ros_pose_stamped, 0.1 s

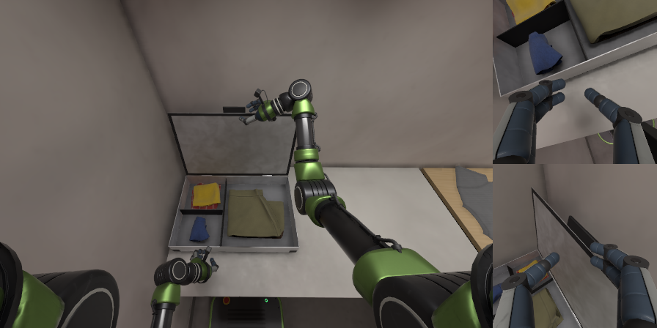R 748 1 527, 56 65 -51, 81 -55 20, 46, tips 0 -32 146, 12 31 147, -12 31 147. L 277 168 143, 50 0 -86, -40 -88 -24, 28, tips 0 23 145, 12 -22 147, -12 -22 147. Base. Head 0 52. Camera 108 0 1003, 62 0 -79, 0 -100 0
right_pose: {position: {x: 0.7484, y: 0.0005, z: 0.5273}, orientation: {x: -0.742, y: -0.453, z: -0.471, w: 0.150}}
right_gripper: {position: 0.0458}
right_thumb: {thumb_x: 0.0000, thumb_y: -0.0320, thumb_z: 0.1457}
right_index: {index_x: 0.0115, index_y: 0.0308, index_z: 0.1466}
right_middle: {middle_x: -0.0115, middle_y: 0.0308, middle_z: 0.1465}
left_pose: {position: {x: 0.2768, y: 0.1678, z: 0.1428}, orientation: {x: -0.936, y: 0.234, z: -0.253, w: 0.065}}
left_gripper: {position: 0.0283}
left_thumb: {thumb_x: 0.0000, thumb_y: 0.0233, thumb_z: 0.1454}
left_index: {index_x: 0.0115, index_y: -0.0220, index_z: 0.1466}
left_middle: {middle_x: -0.0115, middle_y: -0.0221, middle_z: 0.1465}
base: {forward: 0.0000, left: 0.0000, turn_left: 0.000}
head: {pan: 0.002, tilt: 0.906}

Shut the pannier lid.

right_pose: {position: {x: 0.7518, y: 0.0007, z: 0.5293}, orientation: {x: -0.742, y: -0.452, z: -0.471, w: 0.149}}
right_gripper: {position: 0.0460}
right_thumb: {thumb_x: 0.0000, thumb_y: -0.0316, thumb_z: 0.1456}
right_index: {index_x: 0.0115, index_y: 0.0311, index_z: 0.1466}
right_middle: {middle_x: -0.0115, middle_y: 0.0311, middle_z: 0.1465}
left_pose: {position: {x: 0.2771, y: 0.1678, z: 0.1427}, orientation: {x: -0.936, y: 0.234, z: -0.253, w: 0.065}}
left_gripper: {position: 0.0281}
left_thumb: {thumb_x: 0.0000, thumb_y: 0.0233, thumb_z: 0.1453}
left_index: {index_x: 0.0115, index_y: -0.0219, index_z: 0.1467}
left_middle: {middle_x: -0.0115, middle_y: -0.0220, middle_z: 0.1466}
base: {forward: 0.0001, left: 0.0000, turn_left: 0.000}
